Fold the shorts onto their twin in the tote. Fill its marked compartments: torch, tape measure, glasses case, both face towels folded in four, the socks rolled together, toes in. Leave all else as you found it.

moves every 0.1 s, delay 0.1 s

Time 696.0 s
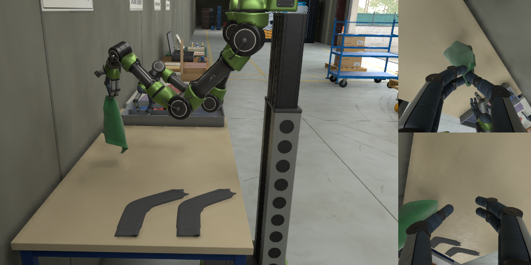C519 R426633715490598481576520561041t500471645i512528646m488528647e519620710 L399599653489597519437478574000t500509644i512496647m488497646e484599609

R501500498 L492499475495516499500
R502500498 L493500474495517499500
R502501498 L494500475495518499500
R502500498 L496500475495519499500
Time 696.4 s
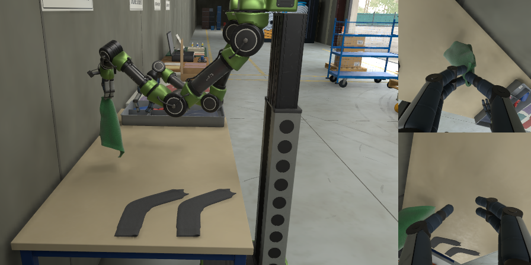C519 R426633715490598481576520561041t500471645i512528646m488528647e519620710 L396599645493599516451483585000t500509644i512496647m488497646e480596606

R502500497501499500500 L497500477494519499500
R502500497 L498500478494519499500
R502501497 L498500480494518499500
L499501481495518499500
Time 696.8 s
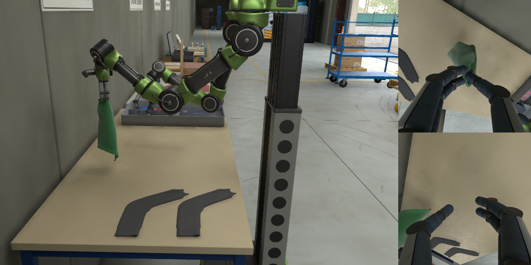C519 R427634714490598482576519562041t500471645i512528646m488528647e520620710 L395599638497599510470489595000t500509644i512496647m488497646e475591603

R502501497 L500501482495518499500
R502501497 L501503483495517499500
R503502496 L503507482495513502500
R503502495501499500500 L506513481496509505500
